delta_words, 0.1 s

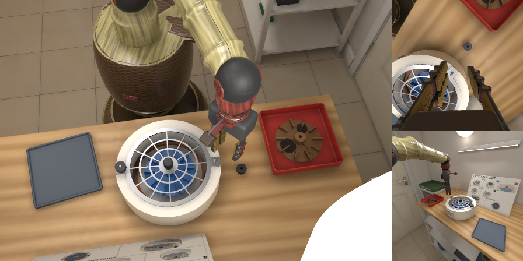R 72 871 415, 0 100 0, 78 0 -62, 40. Camera 1025, 0 88 47, 100 0 0

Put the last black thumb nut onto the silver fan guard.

R right 23 away 2 ccw 27
